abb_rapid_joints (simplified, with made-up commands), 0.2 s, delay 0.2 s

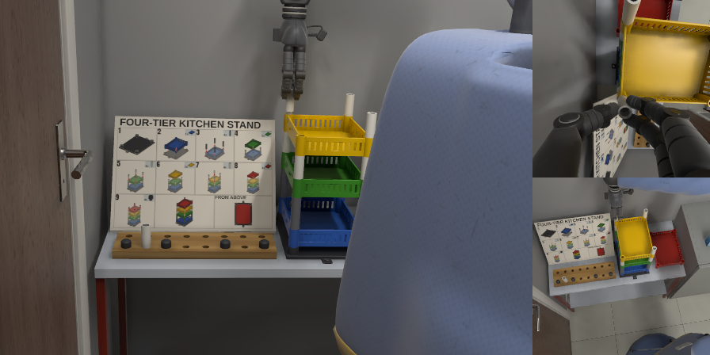R joints 133 19 -134 84 -67 46 -8, 853 -157 357, -5 3 -100, -91 40 6, 6, tips 0 -14 175, 15 17 177, -15 13 176. Torso joints 557. Camera -477 667 641, 82 -47 -31, -48 -87 5
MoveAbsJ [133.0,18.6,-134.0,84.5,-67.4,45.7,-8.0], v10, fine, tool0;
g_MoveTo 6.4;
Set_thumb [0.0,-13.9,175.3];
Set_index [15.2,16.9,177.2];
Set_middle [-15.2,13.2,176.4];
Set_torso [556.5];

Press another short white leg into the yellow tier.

MoveAbsJ [132.5,18.7,-134.0,85.0,-66.7,45.0,-7.3], v30, fine, tool0;
g_MoveTo 0.0;
Set_thumb [0.0,12.7,160.6];
Set_index [15.2,-8.0,165.3];
Set_middle [-15.2,-5.1,168.0];
